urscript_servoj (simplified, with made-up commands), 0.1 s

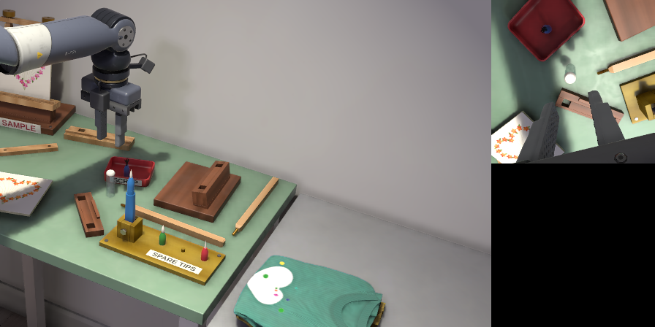R joints 11 69 26 0 86 171, 709 -130 146, 0 0 -100, -4 -100 0, 34. Torso joints 530. Camera -284 -845 850, 79 33 -52, 44 -89 11
servoj([0.1990, 1.1976, 0.4467, -0.0010, 1.4994, 2.9814])
rq_move(176)
set_torso([0.530])

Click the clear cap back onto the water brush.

servoj([0.1916, 1.2510, 0.4695, -0.0017, 1.4243, 2.9453])
